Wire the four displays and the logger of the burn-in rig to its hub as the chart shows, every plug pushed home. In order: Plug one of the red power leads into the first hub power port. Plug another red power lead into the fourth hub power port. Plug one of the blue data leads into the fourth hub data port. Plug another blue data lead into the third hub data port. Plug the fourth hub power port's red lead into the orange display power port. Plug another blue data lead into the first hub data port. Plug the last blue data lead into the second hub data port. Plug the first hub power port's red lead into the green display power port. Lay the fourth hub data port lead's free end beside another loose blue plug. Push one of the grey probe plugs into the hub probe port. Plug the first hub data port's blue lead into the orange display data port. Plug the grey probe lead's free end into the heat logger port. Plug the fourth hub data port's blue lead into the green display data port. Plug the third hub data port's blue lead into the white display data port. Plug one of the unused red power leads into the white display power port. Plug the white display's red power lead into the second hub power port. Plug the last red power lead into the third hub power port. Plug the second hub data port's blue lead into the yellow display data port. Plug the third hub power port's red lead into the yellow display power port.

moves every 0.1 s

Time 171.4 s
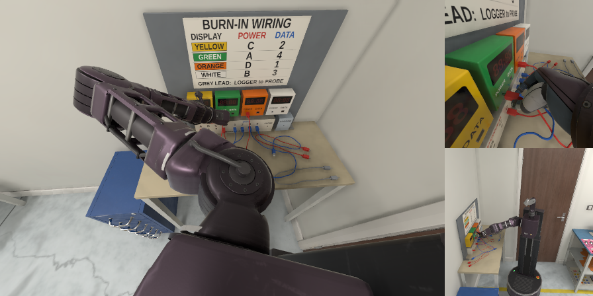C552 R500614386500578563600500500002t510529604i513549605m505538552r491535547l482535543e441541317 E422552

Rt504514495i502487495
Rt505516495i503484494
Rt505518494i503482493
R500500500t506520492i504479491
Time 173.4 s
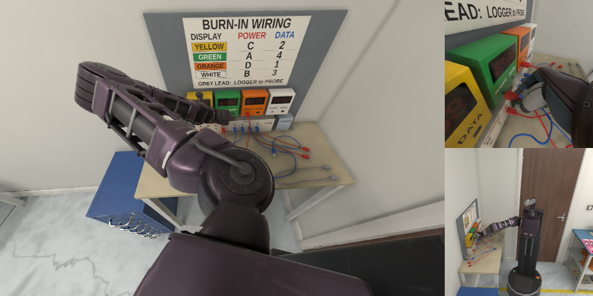C552 R500614386495580560600500509005t511527605i513551606m505538552r492536547l482536543e442540319 E422552

Rt502516494i503483493
Rt503518493i503481492
Rt503520493i503479491
R499500502t505526488i506473486
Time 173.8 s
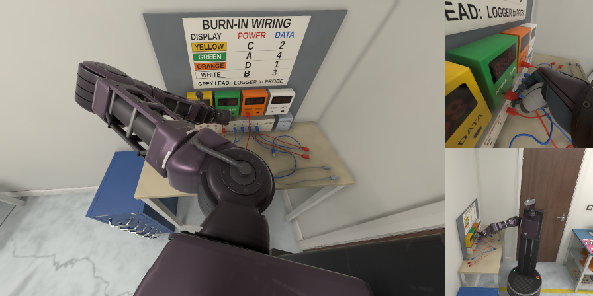C552 R500614386495580560600500508003t511529604i515551606m505538552r491536547l482536543e442540319 E422552

R498499504t505530485i506469483
R496499506t505530485i504468482
R495500506
R495501506t508530485i507469483
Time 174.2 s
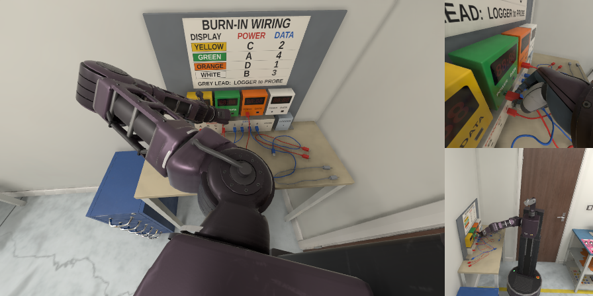C552 R500614387495580560600500508003t509529604i513551606m505538552r491536547l482536543e442540320 E422552

R495501506
hold
hold
R494500505
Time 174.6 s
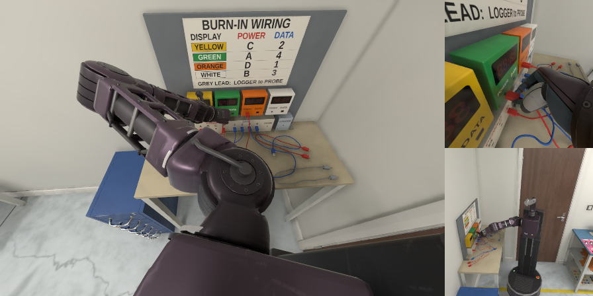C552 R500614387495580560600500508003t509529604i513551606m505538552r491536547l482536543e442540320 E422552

R492500506
R492500507
R492501509
hold
